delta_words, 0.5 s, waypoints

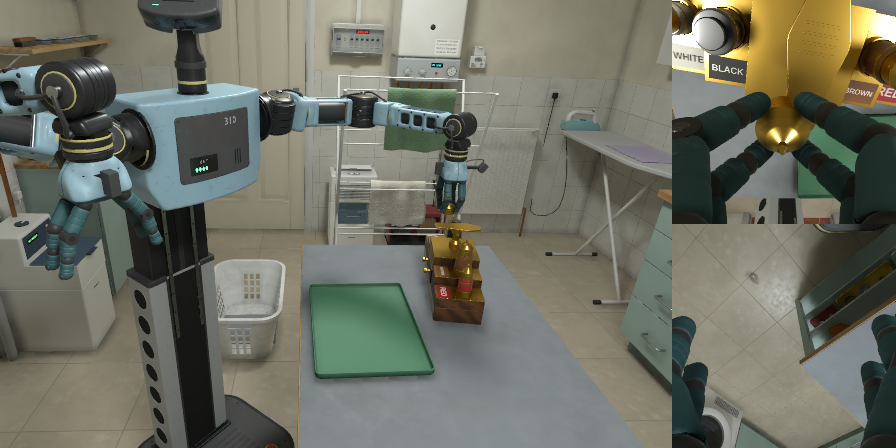R -313 314 594, 0 100 0, 61 0 80, 112, tips 19 -66 131, 19 66 131, -19 66 131, -19 -66 131. L 324 471 1194, -1 100 -1, 6 -1 -100, 14, tips 19 14 130, 19 -16 130, -19 -14 130, -19 13 130. Base. Camera 707, 1 41 91, 100 -4 0

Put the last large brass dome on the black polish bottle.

R right 0 L right 51 down 44 away 70 tipright 1 close 14t500492497i500512495m500513495r500488495
